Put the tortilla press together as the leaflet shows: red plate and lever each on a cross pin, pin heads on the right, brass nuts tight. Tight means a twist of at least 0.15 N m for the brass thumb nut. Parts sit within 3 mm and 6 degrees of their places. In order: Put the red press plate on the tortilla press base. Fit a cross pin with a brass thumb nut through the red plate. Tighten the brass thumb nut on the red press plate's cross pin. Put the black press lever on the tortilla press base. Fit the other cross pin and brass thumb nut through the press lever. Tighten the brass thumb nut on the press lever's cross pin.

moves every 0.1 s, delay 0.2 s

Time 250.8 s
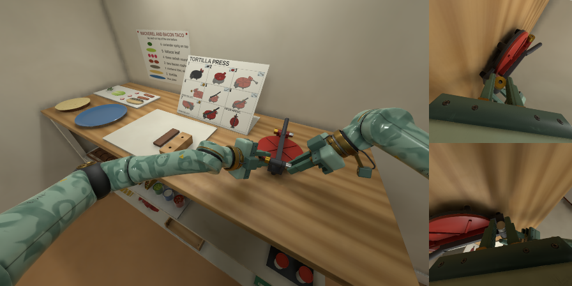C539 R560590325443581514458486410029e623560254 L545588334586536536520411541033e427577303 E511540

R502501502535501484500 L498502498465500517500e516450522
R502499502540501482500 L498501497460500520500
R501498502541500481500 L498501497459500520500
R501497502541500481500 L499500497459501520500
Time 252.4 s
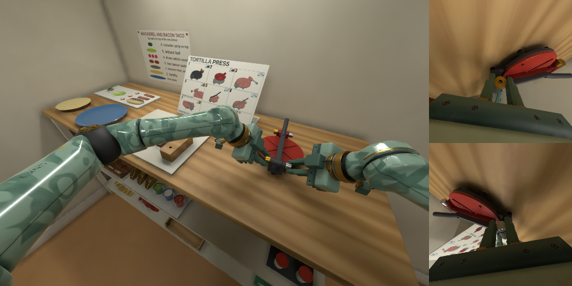C539 R560589326463574556463543418019e628565243 L545589333573568509537450578024e435556312 E511540

R498500499474501512500 L500498501526501488500
R499500499488501506510 L500499500513501495510
R500500500505501498507 L499500499496500503507
R501501502520501491500 L499502499480500510500
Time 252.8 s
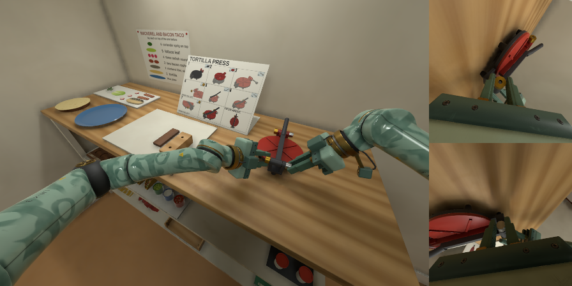C539 R560589325444582516458489410019e623560254 L545588334586537535520412543024e427576304 E511540

R501500502532501485500 L499502498468500515500e514452521
R502499502539501482500 L498501498461500519500
R502497502542500481500 L498500497459501520500
R501497502541500481500 L499500496459501520500
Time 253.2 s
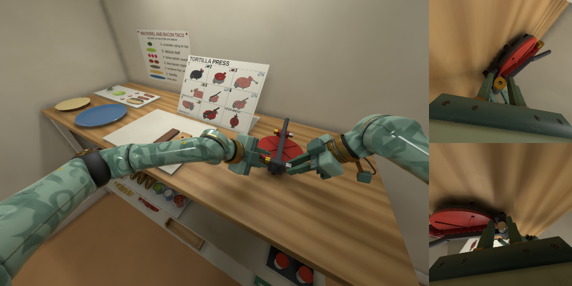C539 R560590326454581536458516411026e626562248 L545589334580554524530428563031e429566309 E511540

R500497502540500481500e498531472 L499500496460501520500
R501497501535500483500e492537473 L500499496465501517500
R501497500527500487500 L501499496473500512500
R500499500518501492500 L500499497483500508500
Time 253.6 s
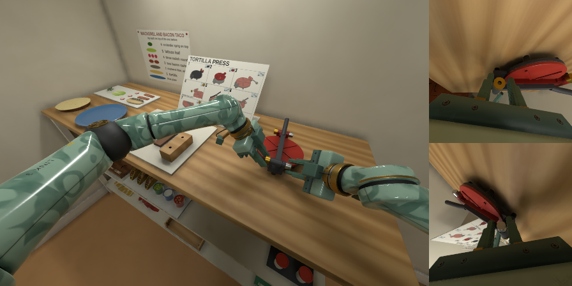C539 R560589327474555579472574439026e628572236 L544590333559578482544488589031e445551313 E511540

hold
R500500500502500499500 L500500499498500501500
hold
hold
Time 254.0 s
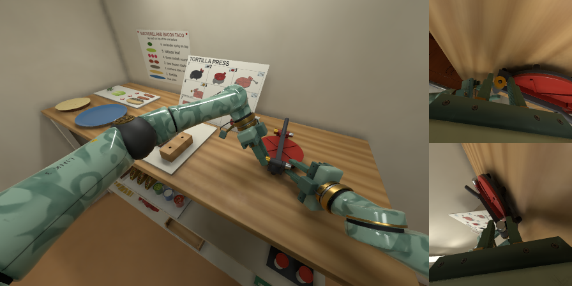C539 R560588327480534592483591462026e625581229 L544590332549577460543518588031e458548312 E511540

hold
hold
R500500500493501504474 L500499500508500496469
R500501500484501508500 L500500501517500492500
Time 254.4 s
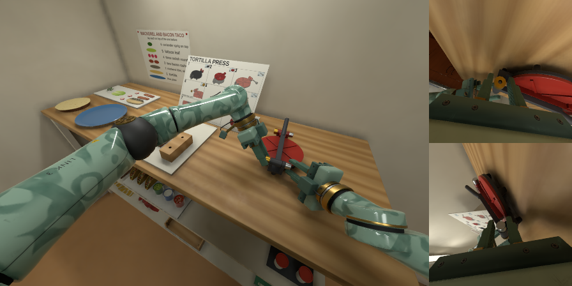C539 R560588327480534592483591463026e625581229 L544590332549577459543519588031e459548311 E511540

R499502499473500513500e507473522 L499500503527500487500
R499502499465500517500 L500500503535500484500
R499502498461500518500 L500500504539500482500
R499501497459501519500 L500499503540501481500
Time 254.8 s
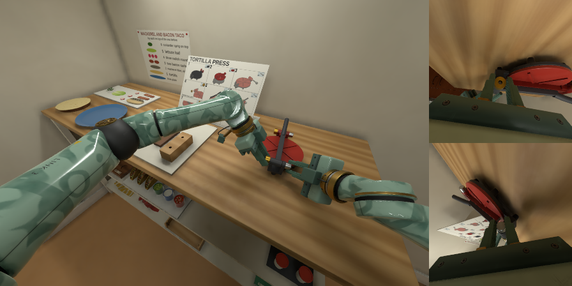C539 R560589327474556578471573438019e627574235 L545590333561578484543485589023e447550313 E511540

R499501497460501519500 L500499502539502482500e470539488
R499500498463501519500 L500498501538502483500e479557479
R498498498469502516500 L500497501532501485500
R499498499478502511510 L499498500523501490510
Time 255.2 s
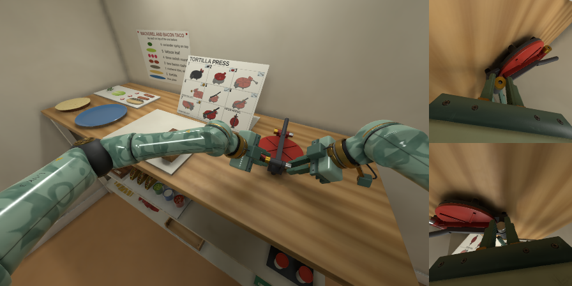C539 R560590325453581534459514410019e626563247 L546589334581554525529427562023e430562310 E511540

R499499500494501503507 L499499499507501498507
R500500501510501495500 L498501499491501505500
R501500501524501488500 L499502499476501512500
R502500502535501484500 L498502498465501517500e516450522
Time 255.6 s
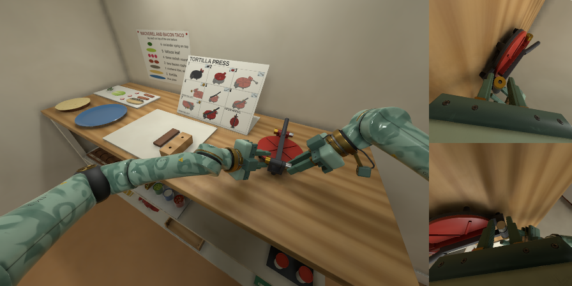C539 R560590325445582516458489410026e623561254 L545588334586538535521412543030e427577303 E511540

R502499503540500482500 L498501498460500520500
R501498502541500481500 L498501497459500520500
R501497502541500481500 L499500496459500520500
R500497502540500482500e495537470 L500500496460501519500
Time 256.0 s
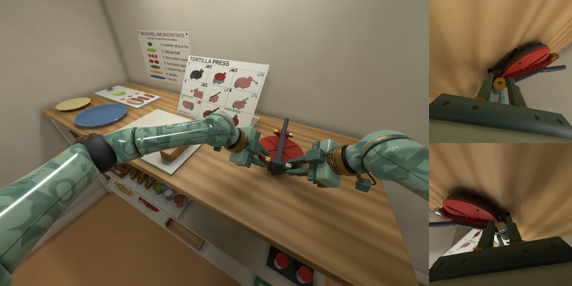C539 R560590327464573558462545419026e627565244 L545590334572569507538452579030e433559311 E511540

R500497501533500485500 L501498496467501515500
R501498500525501488474 L501498496476501511470
R500498499510501495500 L500499497491500505500
R500501499493500504500 L501500500508500497500
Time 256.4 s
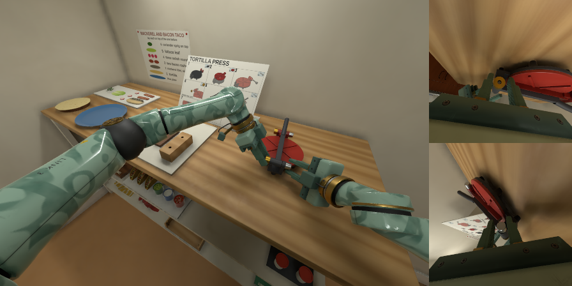C539 R560588327478541589479587455023e626577232 L544590332553578466544509589028e451550313 E511540

R499502500478500511500 L500501502523499490500
R498503499467501516500 L500501503533499485500
R498502498461501518500 L500501504538500482500
R499502498460501519500 L501500503540502481500
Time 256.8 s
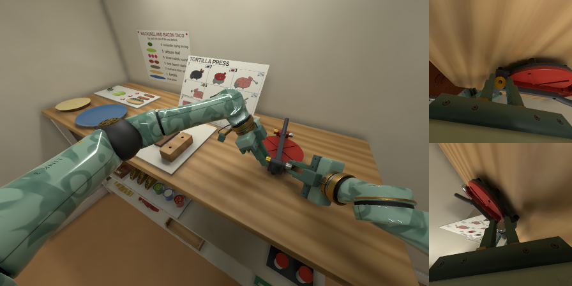C539 R561589327475553581472576441019e627576233 L545590333559579481543489590024e449550313 E511540

R499502498460500520500 L501500503539502481500
R498501498460500520500 L502499502539502482500e476550482
R498499498466501517500 L501498501534502485500
R498499499475501512500 L500498501526501488500
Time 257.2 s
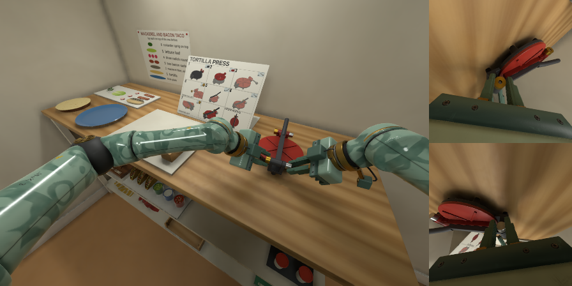C539 R560590326455581538458519411019e626565246 L545589334580556523530430565024e431560311 E511540

R499499500488501506510 L500499500513501495510
R500499501505501498507 L500500499496501503507
R501500501520501491500 L500502499480500510500e507469516
R502500501532500485500e510514475 L498502498467500516500
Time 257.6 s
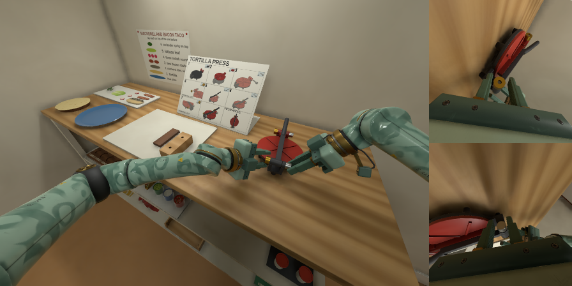C539 R560590325444581515457487410028e623562254 L545588334586536536520411542033e426577303 E511540

R502500502539500481500 L498501497461500519500
R501499503541501480500 L498500497459500520500
R501498503541500481500 L499501496459501520500
R501497502540500482500 L499500496460501519500
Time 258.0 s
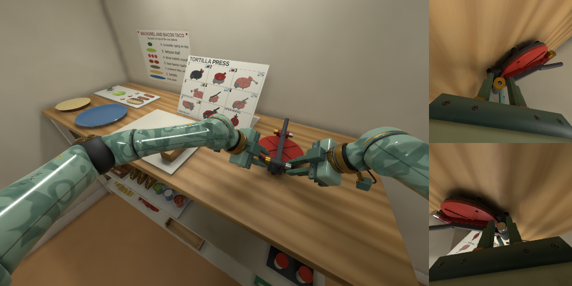C539 R560590326463575555461541417025e626567245 L545590334573567510537448577031e432560311 E511540

R500497501536500484500e491536471 L500499496465501517500
R500497500527500487500 L501498496473500513500
R501499500517501491500 L500499497483500508500
R501499500508501496500e494512492 L500500498492500503500
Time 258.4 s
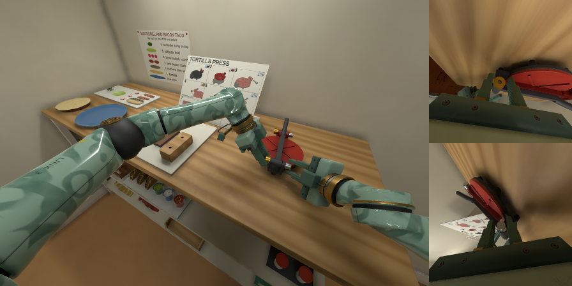C539 R560589327477543588478585453025e625578232 L544590332553578468544507590031e450549313 E511540

R500500500 L500500499498500501500
hold
hold
hold
